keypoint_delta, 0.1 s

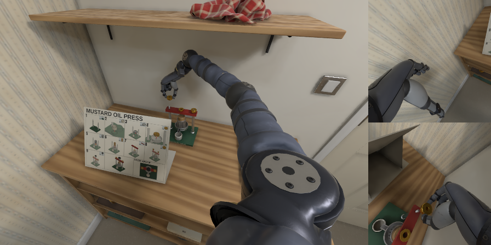R -77 420 695, 0 100 -1, -98 0 22, 15, tips 15 26 124, 15 67 126, 6 45 63, -10 42 56, -22 42 50. L -543 242 75, 0 100 0, 73 0 -68, 96, tips 15 12 123, 21 -106 124, 4 -106 125, -13 -107 122, -28 -104 102. Base. Head -47 41. Camera 669, 0 66 75, 100 0 0

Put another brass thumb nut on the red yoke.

R495518500486500507515500499t501512497i501488497m500500500r500499501l501500500 L501499500 B500500500 E501500
